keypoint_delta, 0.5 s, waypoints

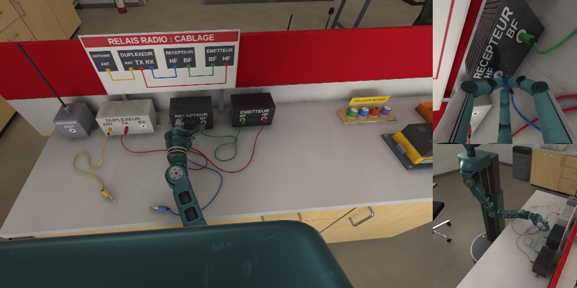R -137 603 537, -8 50 86, 4 87 -50, 14, tips 0 -14 151, 13 8 152, -14 8 152. Base. Head 86 52. Camera 654, 0 79 62, 100 0 0

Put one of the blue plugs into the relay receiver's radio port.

R499518494498472509499483512t500498501i498499501m504498501 B500500500 E499500
